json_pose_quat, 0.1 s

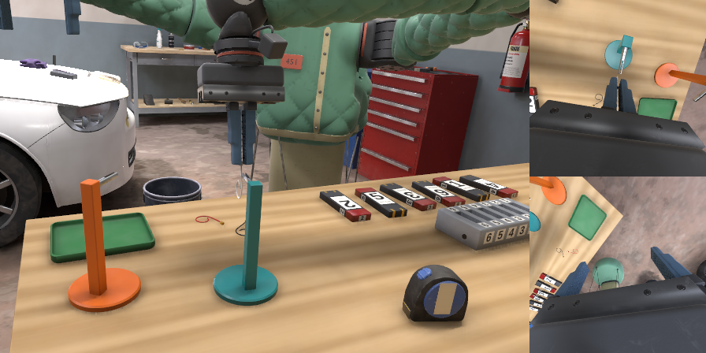R 807 -352 325, 0 0 -100, 0 -100 0, 110. L 875 5 174, 22 13 -97, 50 -87 0, 5. Camera 1415 146 340, -93 -18 -33, -22 97 6
{"right": {"position": [0.807, -0.352, 0.325], "rotation": [0.001, -1.000, 0.000, 0.001], "gripper": 0.110}, "left": {"position": [0.875, 0.005, 0.174], "rotation": [0.033, -0.958, -0.255, -0.125], "gripper": 0.005}}

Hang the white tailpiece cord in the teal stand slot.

{"right": {"rotation": [0.000, -1.000, 0.000, 0.001]}, "left": {"position": [0.881, 0.009, 0.174], "rotation": [0.034, -0.959, -0.254, -0.125], "gripper": 0.006}}
